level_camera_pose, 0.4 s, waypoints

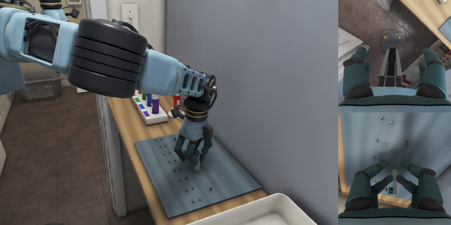R 76 448 554, 0 100 0, 74 0 67, 23, tips 19 -20 131, 19 20 131, -19 10 129, -19 -11 129. L -348 217 787, 0 100 0, 83 0 -56, 112, tips 19 66 131, 19 -66 131, -19 -66 131, -19 66 131. Base. Camera 494, 1 48 88, 100 -2 0
R519612388500600500574500567023t500500500i500500500m500500500r500500500 L413554447500600500583500444112t500500500i500500500m500500500r500500500 B500500500

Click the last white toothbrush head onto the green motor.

R518599395499600502574500567023m500483490r500519490
